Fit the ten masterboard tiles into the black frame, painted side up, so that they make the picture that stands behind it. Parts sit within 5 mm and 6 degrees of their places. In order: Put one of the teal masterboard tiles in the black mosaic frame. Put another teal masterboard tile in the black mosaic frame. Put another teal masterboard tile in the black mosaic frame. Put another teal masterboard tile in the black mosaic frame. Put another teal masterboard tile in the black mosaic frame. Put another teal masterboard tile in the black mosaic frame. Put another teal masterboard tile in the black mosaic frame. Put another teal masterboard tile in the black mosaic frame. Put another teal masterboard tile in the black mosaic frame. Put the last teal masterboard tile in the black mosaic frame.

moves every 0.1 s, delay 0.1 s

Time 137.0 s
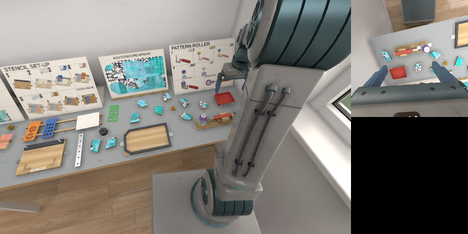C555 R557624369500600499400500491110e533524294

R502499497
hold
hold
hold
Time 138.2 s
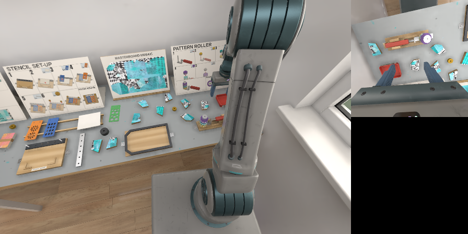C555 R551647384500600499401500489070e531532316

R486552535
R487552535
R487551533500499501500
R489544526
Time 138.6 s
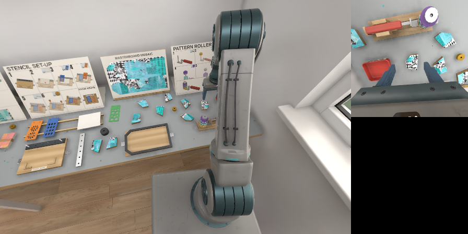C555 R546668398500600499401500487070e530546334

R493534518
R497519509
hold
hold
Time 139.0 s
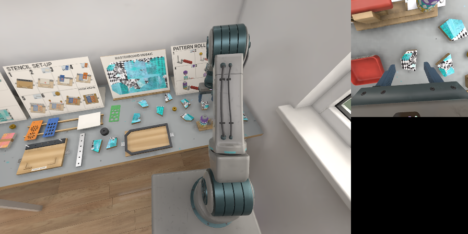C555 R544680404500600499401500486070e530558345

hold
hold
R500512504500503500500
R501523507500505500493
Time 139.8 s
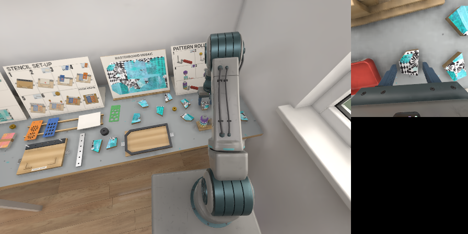C555 R544690406500600500400500491063e530565350

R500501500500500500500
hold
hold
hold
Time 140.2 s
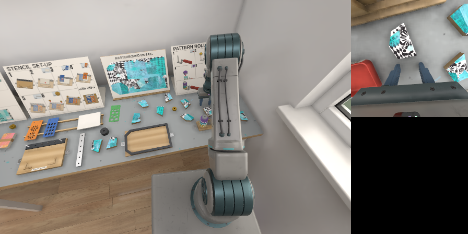C555 R544691406500600500400500492045e530566350

R500494500
R500488500500500500540
R500480500500500500540
R500476499500500500527
R500475500
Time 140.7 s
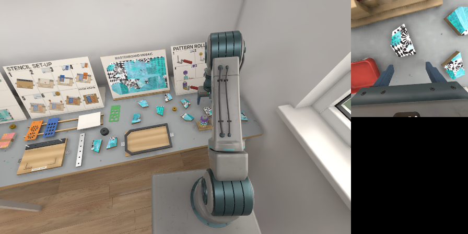C555 R544687406500600500400500492085e530563348

R500479500
R500488500
R500495500
hold
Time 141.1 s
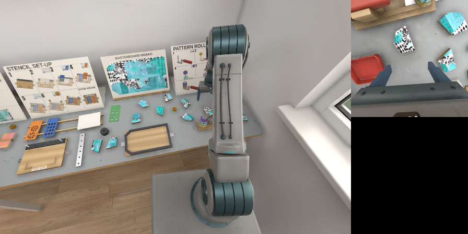C555 R544678406500600500400500492090e529558345

hold
hold
R504501487500488500480
R508504474500476499473
R511512469500472500500
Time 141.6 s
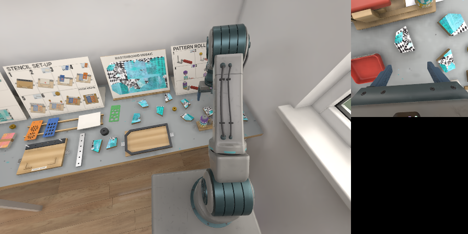C555 R544678404500600500401500486072e530557344

R508522474500476500500
R505529485500486500500
R502529494
R500518499
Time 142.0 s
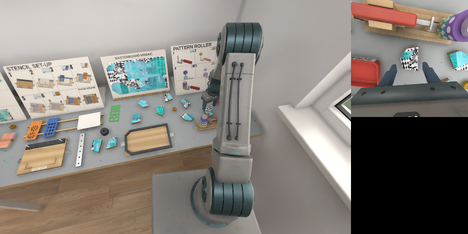C555 R548686394500600500410500456063e536557343

R500508500500500500482
hold
hold
hold
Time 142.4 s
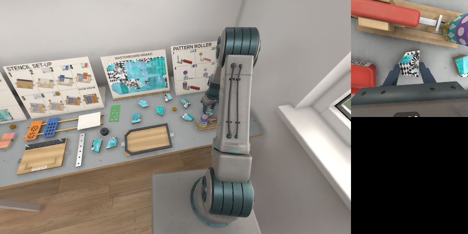C555 R548691394500600500411500455046e537560346

hold
hold
R500484500
R496468499500497500500e492479484
R480462495500486500500
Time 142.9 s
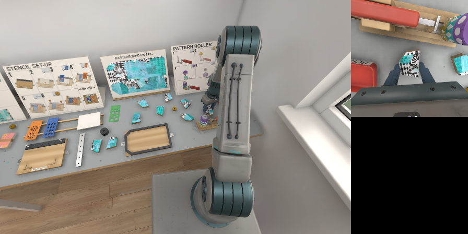C555 R548687394500600500411500455046e537559344

R461470489500474500500
R445484486500464500500
R438494484500458500500
R435499484500456500500
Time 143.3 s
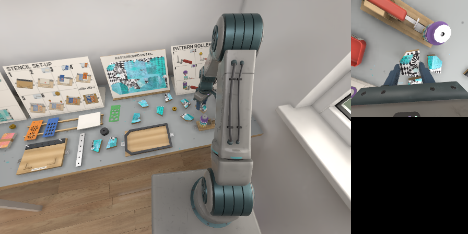C555 R531677390500600500435500424046e531549337

R434500484500456500500
R434500482500456500500
R435500480500455500500
R436499478501455500500
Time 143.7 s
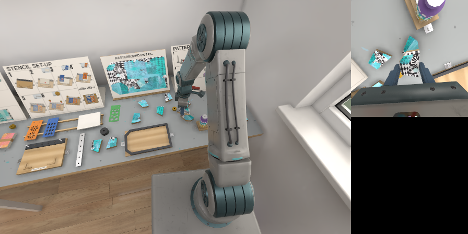C555 R505677383500600500492500400046e522547335

R438499475501455500500
R439500471500455501500
R440500468500456500500
R442500466500456500500
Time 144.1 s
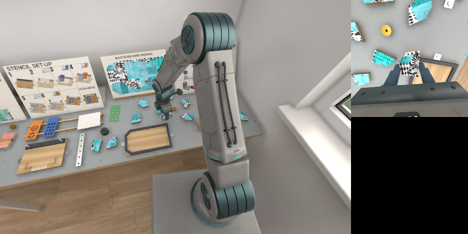C555 R480677373500600500553500415046e513547333

R442499464500456500500
R444500463500456501500e474504495
R444500463500456501500e473506495
R444502463500456501500e473510498
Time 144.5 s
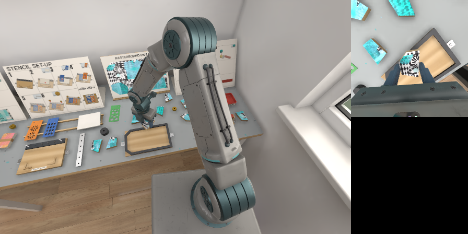C555 R456677358500600500593500462046e503548331

R448505466500460500500e474514501
R463514476500471500500e477517504
R479521486500484500500
R493518495500494501500
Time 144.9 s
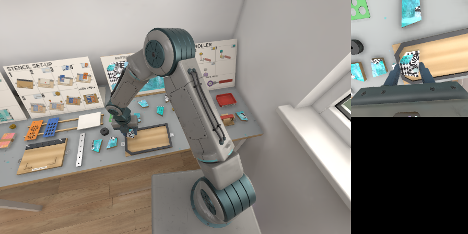C555 R438681347501600500599499511046e493553331

hold
hold
hold
R500500500500500500500
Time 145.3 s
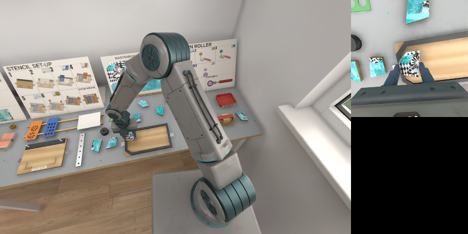C555 R437684346500600500599500514046e490556332

R500503502
R501509504500499500500
R501513505
R501513503
R500508501
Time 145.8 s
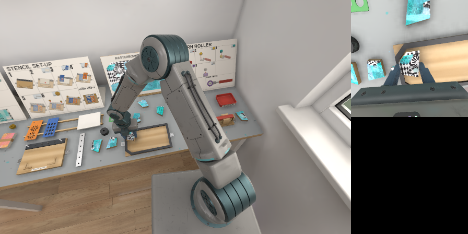C555 R437687347500600499599500515046e489559334

R499504500
R499502501
hold
R500501500500500500507
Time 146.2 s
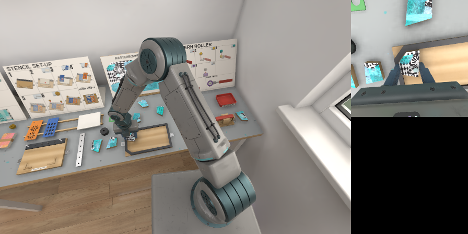C555 R437690348500600500599500515046e488560335

R500501500
hold
hold
hold
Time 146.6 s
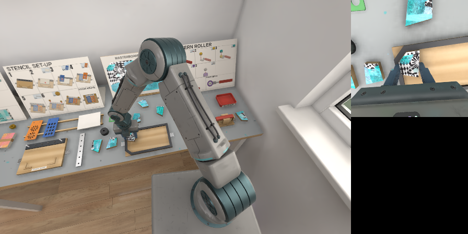C555 R437690348500600500599500515046e488561335

hold
hold
hold
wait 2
R498484499
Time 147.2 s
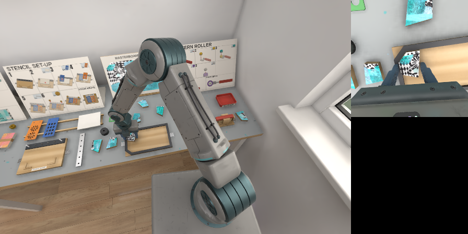C555 R437690348500600500599500515053e488561335

R492470498500501500517
R475469493501502500500
R457480487500503500500
R443491482500504500500
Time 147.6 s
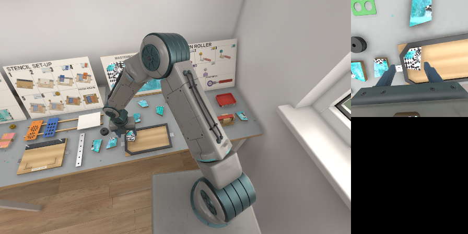C555 R433681347500600500599500513070e489557332

R439497481499505500500
R439500481500505500500
R441501482500505500500
R452504485500504500500
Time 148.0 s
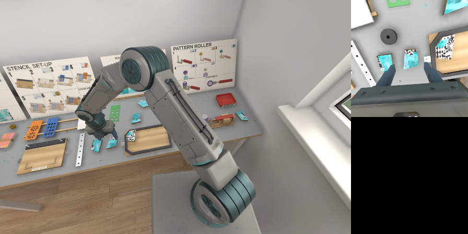C555 R409679340500600500600500507070e475564327

R465507489500503500500
R482507495
R493503498
hold
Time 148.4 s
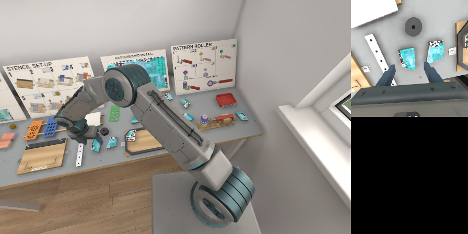C555 R394681335501600500600499503070e465572324

hold
hold
R499510501500498500500
R499521502500497500490
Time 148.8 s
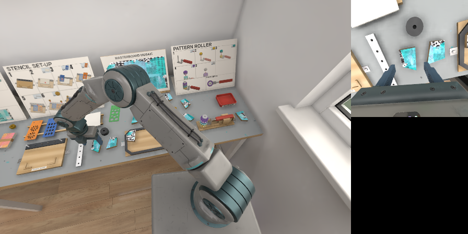C555 R393681335500600500600500503070e465572324

R499526502500497500500
R499522501
R500512500
R500505500500500500482
